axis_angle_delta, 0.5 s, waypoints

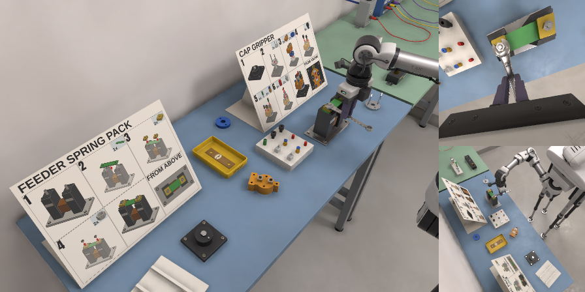R 609 -244 1016, 0 -1 -100, -17 -99 1, 13. Base. Camera 305 697 1736, 48 -53 -69, -74 -67 0

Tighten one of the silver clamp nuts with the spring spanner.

position: 1.4 3.5 0.0; rotation: 0.03 0.00 -1.00 28.7; gripper: 0.0
base: 0.0 0.0 0.0
